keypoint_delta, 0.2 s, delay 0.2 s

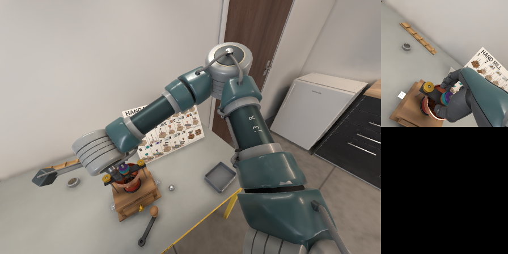R -250 391 253, 0 100 1, -55 -1 84, 39, tips 15 21 125, 23 74 125, 7 75 125, -10 40 66, -22 39 60. Base. Camera 587, 0 61 79, 100 0 0

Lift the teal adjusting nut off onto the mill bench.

R511499517497501503502501495t500499500i501500500m500497500r500500500l500500500 B500500499
